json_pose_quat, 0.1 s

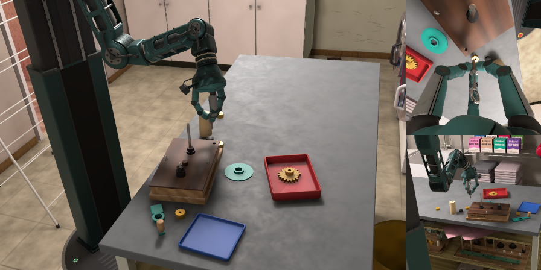R 437 129 133, -1 0 -100, -84 55 1, 10, tips 0 -12 152, 12 7 152, -12 7 152. Base. Camera 1213 -666 747, -61 59 -52, 73 68 -7
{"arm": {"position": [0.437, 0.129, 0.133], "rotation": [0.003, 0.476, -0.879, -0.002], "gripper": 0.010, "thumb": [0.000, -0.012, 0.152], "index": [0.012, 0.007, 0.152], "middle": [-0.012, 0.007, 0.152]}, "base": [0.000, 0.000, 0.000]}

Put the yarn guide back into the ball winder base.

{"arm": {"position": [0.455, 0.116, 0.119], "rotation": [-0.001, 0.441, -0.897, 0.000], "gripper": 0.000, "thumb": [0.000, 0.005, 0.141], "index": [-0.010, -0.006, 0.136], "middle": [0.010, -0.006, 0.136]}}
